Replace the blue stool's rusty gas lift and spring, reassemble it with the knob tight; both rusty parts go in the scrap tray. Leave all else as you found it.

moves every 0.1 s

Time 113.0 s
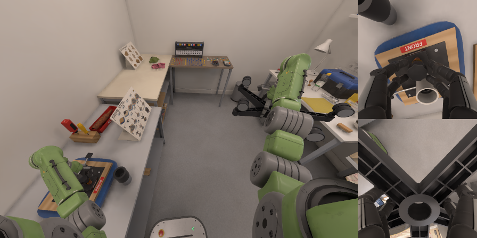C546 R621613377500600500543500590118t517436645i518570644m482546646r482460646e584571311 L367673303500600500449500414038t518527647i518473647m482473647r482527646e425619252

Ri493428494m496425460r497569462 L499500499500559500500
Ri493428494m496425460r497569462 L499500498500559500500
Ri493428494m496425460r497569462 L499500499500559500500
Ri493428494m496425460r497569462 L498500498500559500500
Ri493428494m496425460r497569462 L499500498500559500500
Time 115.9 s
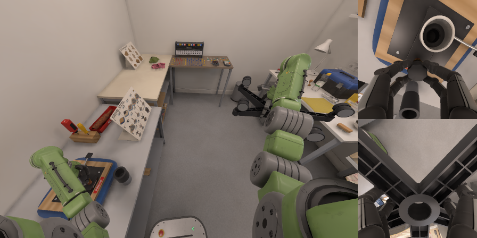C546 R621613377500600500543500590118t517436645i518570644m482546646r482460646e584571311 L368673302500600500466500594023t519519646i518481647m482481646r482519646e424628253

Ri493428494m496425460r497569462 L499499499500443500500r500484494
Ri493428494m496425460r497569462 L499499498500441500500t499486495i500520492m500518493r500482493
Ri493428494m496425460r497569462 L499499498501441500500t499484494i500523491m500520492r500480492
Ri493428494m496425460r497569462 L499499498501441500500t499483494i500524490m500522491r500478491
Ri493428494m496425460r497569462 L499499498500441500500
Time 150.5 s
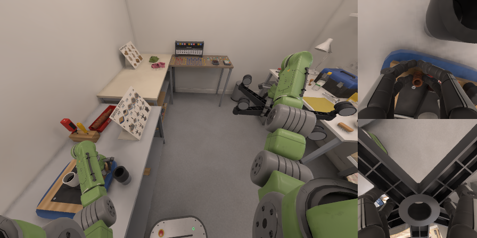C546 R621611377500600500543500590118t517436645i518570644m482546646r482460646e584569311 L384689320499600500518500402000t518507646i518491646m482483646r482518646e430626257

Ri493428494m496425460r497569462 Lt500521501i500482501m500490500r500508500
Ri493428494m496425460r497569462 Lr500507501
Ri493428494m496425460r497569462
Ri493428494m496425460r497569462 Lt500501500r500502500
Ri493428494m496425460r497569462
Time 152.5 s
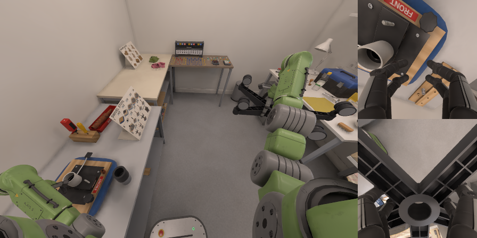C546 R621611377500600500543500590118t517436645i518570644m482546646r482460646e584569311 L351669276488599495542500409038t518527647i518473647m482474646r482526646e426621244

Ri493428494m496425460r497569462 L450511459497491504500
Ri493428494m496425460r497569462 L449512461498491504500
Ri493428494m496425460r497569462 L447514462498491505500
Ri493428494m496425460r497569462 L446516464497492505500
Ri493428494m496425460r497569462 L446518467497492505500
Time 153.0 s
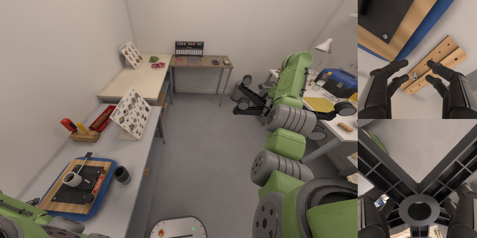C546 R621611377500600500543500590118t517436645i518570644m482546646r482460646e584569311 L324676257484598488556499417038t518527647i518473647m482474646r482526646e410622244

Ri493428494m496425460r497569462 L447520470498492504500
Ri493428494m496425460r497569462 L450522474498493504500
Ri493428494m496425460r497569462 L459522480498494504500
Ri493428494m496425460r497569462 L473521488
Ri493428494m496425460r497569462 L485516494499499502500
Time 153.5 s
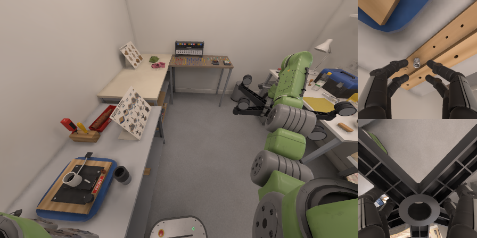C546 R621610377500600500543500590118t517436645i518570644m482546646r482460646e585569311 L305687246481597483564499423038t518527647i518473647m482474646r482526646e393618243

Ri493428494m496425460r497569462
Ri493428494m496425460r497569462 L498502499
Ri493428494m496425460r497569462 L499500499
Ri493428494m496425460r497569462
Ri493428494m496425460r497569462
Ri493428494m496425460r497569462
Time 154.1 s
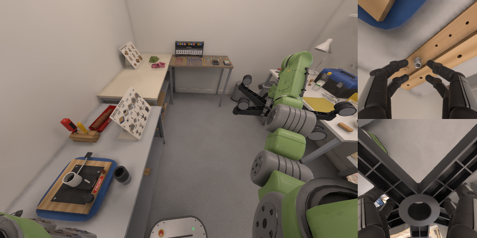C546 R621611377500600500543500590118t517436645i518570644m482546646r482460646e584569311 L304688246480596483564500424038t518527647i518473647m482474646r482526646e391618243

Ri493428494m496425460r497569462 L499501500
Ri493428494m496425460r497569462
Ri493428494m496425460r497569462 L499501499
Ri493428494m496425460r497569462
Ri493428494m496425460r497569462
Ri493428494m496425460r497569462 L500502499
Ri493428494m496425460r497569462 L501508499
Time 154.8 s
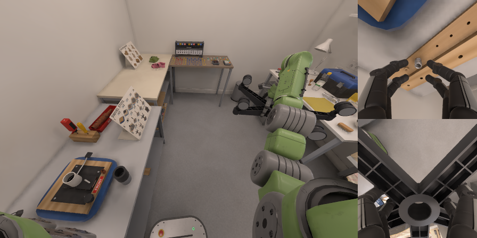C546 R621611377500600500543500590118t517436645i518570644m482546646r482460646e584569311 L304689247480596483564500424038t518527647i518473647m482474646r482526646e391618243

Ri493428494m496425460r497569462 L502517498
Ri493428494m496425460r497569462 L501522498
Ri493428494m496425460r497569462 L500523498
Ri493428494m496425460r497569462 L500519499501499500500
Ri493428494m496425460r497569462 L500514499
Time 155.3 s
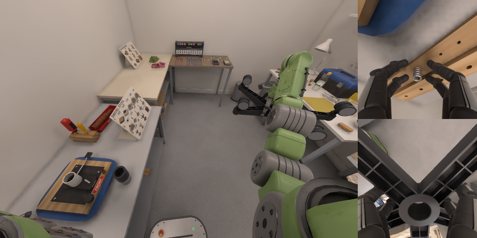C546 R621611377500600500543500590118t517436645i518570644m482546646r482460646e584569311 L305699247480597483565500424038t518527647i518473647m482474646r482526646e390619243

Ri493428494m496425460r497569462 L500507498
Ri493428494m496425460r497569462 L500503498
Ri493428494m496425460r497569462
Ri493428494m496425460r497569462
Ri493428494m496425460r497569462
Ri493428494m496425460r497569462
Ri493428494m496425460r497569462 Lt500494500i500505500m500504500r500495500
Ri493428494m496425460r497569462
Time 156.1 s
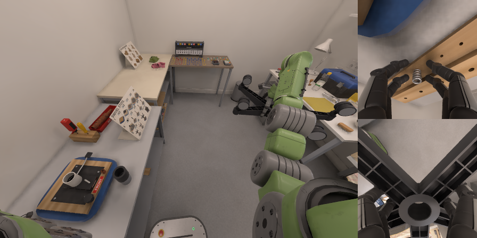C546 R621611377500600500543500590118t517436645i518570644m482546646r482460646e584569311 L305701246480597483565500424032t518524647i518475647m482475646r482524646e390620243

Ri493428494m496425460r497569462 Lt500494500i500505500m500504500r500495500
Ri493428494m496425460r497569462 Lt500494500i500505500m500504500r500495500
Ri493428494m496425460r497569462 Lt500494500i500505500m500504500r500495500
Ri493428494m496425460r497569462 Lt500494500i500505500m500504500r500495500
Ri493428494m496425460r497569462 Lt500494500i500505500m500504500r500495500
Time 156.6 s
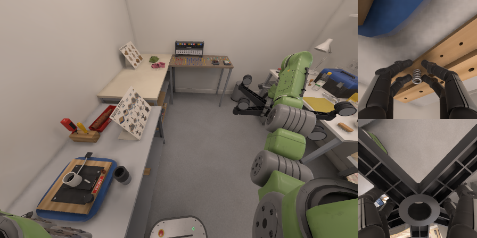C546 R621611377500600500543500590118t517436645i518570644m482546646r482460646e584569311 L305701246480597483565500424016t518514647i518483647m482481646r482517647e390620243

Ri493428494m496425460r497569462 Lt500494500i500505500m500504500r500495500
Ri493428494m496425460r497569462 Lt500494500i500505500m500499500r500501500
Ri493428494m496425460r497569462 Lt500494500i500506500m500499500r500501500
Ri493428494m496425460r497569462 Lt500495500i500506500
Ri493428494m496425460r497569462 Li500506500
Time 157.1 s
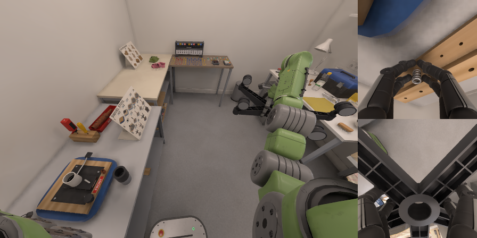C546 R621611377500600500543500590118t517436645i518570644m482546646r482460646e584569311 L305701246480597483565500424000t518506647i518490647m482480647r482517647e390620243

Ri493428494m496425460r497569462 Li500506500
Ri493428494m496425460r497569462 Lt500496498i500504498m500504499r500495498
Ri493428494m496425460r497569462 L499498499t500495498i500506497m500506498r500493498
Ri493428494m496425460r497569462 L499493499i500505497
Ri493428494m496425460r497569462 L499484499
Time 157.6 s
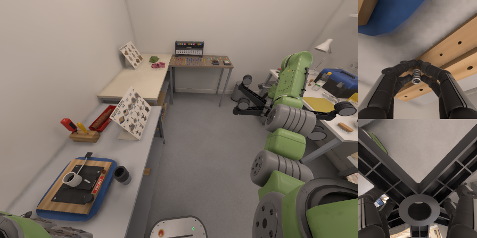C546 R621611377500600500543500590118t517436645i518570644m482546646r482460646e584569311 L305698247480597483565500424000t518504647i518492647m482482646r482515646e390620243

Ri493428494m496425460r497569462 L500474499
Ri493428494m496425460r497569462 L503466501
Ri493428494m496425460r497569462 L509463507
Ri493428494m496425460r497569462 L517463515
Ri493428493m496425459r497569462 L526465524i500505498
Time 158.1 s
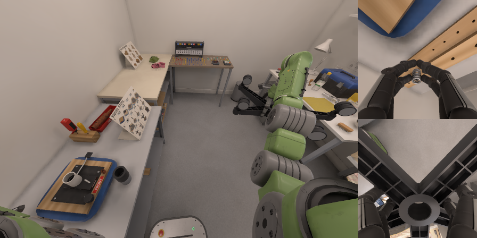C546 R621611377500600500543500590118t517436645i518570644m482546646r482460646e584569311 L310680251479596483565501424000t518504647i518492647m482482646r482515646e396618244

Ri493428493m496425459r497569462 L534468531
Ri493428494m496425460r497569463 L539473535t500497498
Ri493428494m496425460r497569463 L541478536
Ri493428494m496425460r497569462 L542483537500500499500
Ri493428494m496425460r497569462 L543486538i500504498
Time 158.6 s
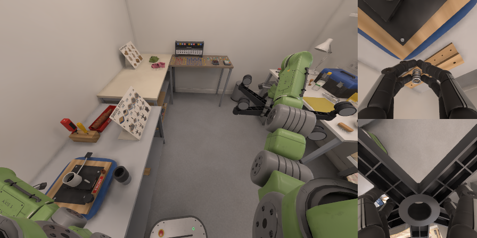C546 R621611377500600500543500590118t517436645i518570644m482546646r482460646e584569311 L331668270479596483565501424000t518504646i518492647m482482646r482515646e411618248

Ri493428494m496425460r497569462 L543488538500500499500
Ri493428494m496425460r497569463 L544490539
Ri493428493m496425459r497569462 L544493539
Ri493428494m496425460r497569462 L544496539
Ri493428494m496425460r497569462 L545499538t500498499
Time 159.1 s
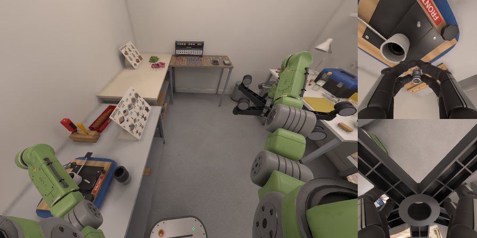C546 R621611377500600500543500590118t517436645i518570644m482546646r482460646e584569311 L354663291479596483565501424000t518504646i518492647m482482646r482515646e424616252

Ri493428494m496425460r497569463 L544503537
Ri493428493m496425459r497569462 L539507533
Ri493428494m496425460r497569462 L531511526
Ri493428494m496425460r497569462 L519515516
Ri493428494m496425460r497569463 L509514507
